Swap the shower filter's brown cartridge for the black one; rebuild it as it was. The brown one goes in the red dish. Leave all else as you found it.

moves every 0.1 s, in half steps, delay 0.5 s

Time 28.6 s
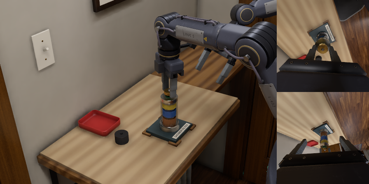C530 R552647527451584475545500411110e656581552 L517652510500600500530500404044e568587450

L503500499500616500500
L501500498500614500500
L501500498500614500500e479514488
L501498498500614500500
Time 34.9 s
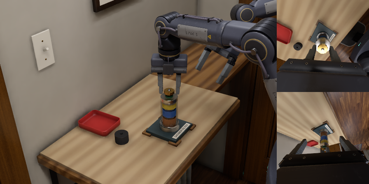C530 R552647527451584475545500411110e656581552 L518652510500600500593500464044e571586453

L501500498500614500500
L503500499500614500500
L503498499498612499500
L501498498498614499500e477512487
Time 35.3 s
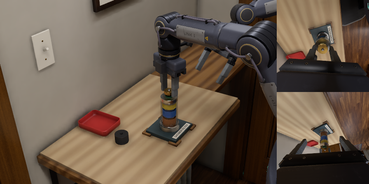C530 R552647527451584475545500411110e656581552 L518652510500600500548500412044e569587451

L503500499500612500500
L501500498500612500500
L503498499500616500500
L501498498500614500500
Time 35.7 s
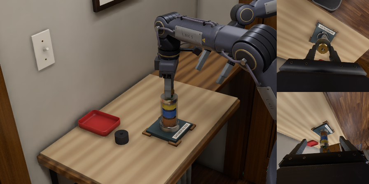C530 R552647527451584475545500411110e656581552 L517652510500600500458500409044e565588447

L501498498500612500500
L503500499500614500500
L503500499500614500500
L503500499500614500500
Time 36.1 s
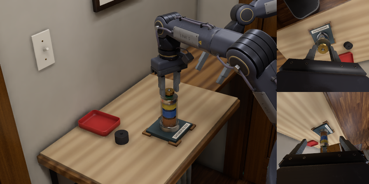C530 R552647527451584475545500411110e656581552 L517652510500600500405500468044e561590445

L501498498500616500500
L503498499500614500500
L501498498500614500500
L503498499500614500500
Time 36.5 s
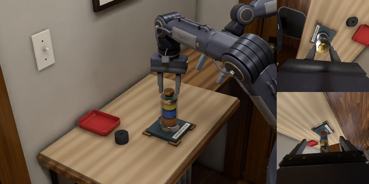C530 R552647527451584475545500411110e656581552 L517652510500600500407500537044e559592443

L501498498500614500500
L501500498500612500500
L502500501500608500485
L502498501500574500500
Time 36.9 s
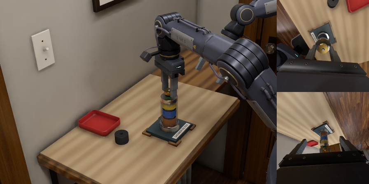C530 R552647527451584475545500411110e656581552 L518652510500600500464500593044e556594441

L503498499500534500500
hold
hold
hold
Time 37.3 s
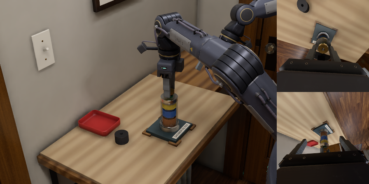C530 R552647527451584475545500411110e656581552 L517652510500600500543500590044e553596440

hold
L503498499500500500495
hold
hold
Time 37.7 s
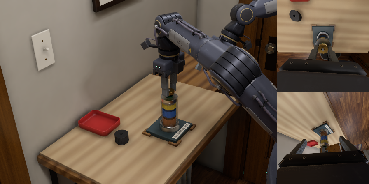C530 R552647527451584475545500411110e656581552 L517652510500600500564500577033e551597439

L503498499500454500500e499500502
L503498499500408500500
L501498498500386500500
L501498498500384500500
L501498498500384500500
L501498498500386500500
L501498498500386500500
L501498498499384502500
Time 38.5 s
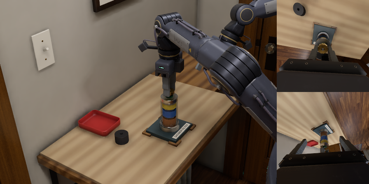C530 R552647527451584475545500411110e656580552 L518652510500600500528500596033e553596440

L501498498499386502500
L501498498500386500500
L502498497500382500500
L502498497500384500500
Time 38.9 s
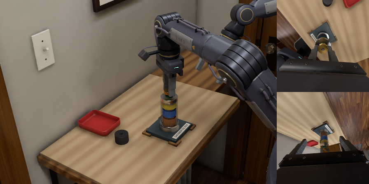C530 R552647527451584475545500411110e656580552 L517652510500600500458500591033e555594441

L502498497500384500500
L504498498500386500500
L504498498500384500500
L504498498500388500500
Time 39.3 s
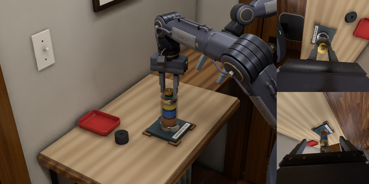C530 R552647527451584475545500411110e656580552 L517652510500600500405500531033e559592443

L504498498498386499500
L504498498500384500500
L504498498500386500500
L504498498498386499500
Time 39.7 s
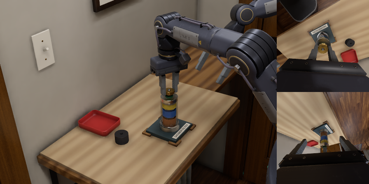C530 R552647527451584475545500411110e656580552 L517652510500600500414500449033e562589445

L504498498500386500500
L503498499500384500500e509498512
L503498499500386500500
L503498499500384500500
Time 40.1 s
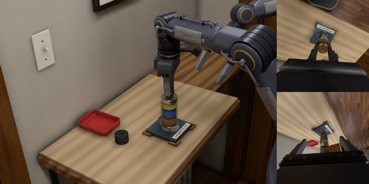C530 R552647527451584475545500411110e656580552 L517651510500600500478500402033e566588448

L503498499500386500500
L503498499500392500500
L503496499500426500500
L503494499500466500500
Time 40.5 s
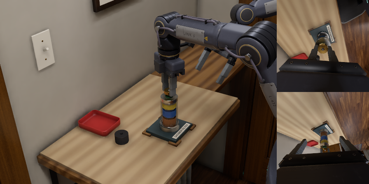C530 R552647527451584475545500411110e656580552 L517651510500600500556500417033e569587450

hold
hold
hold
L501480498
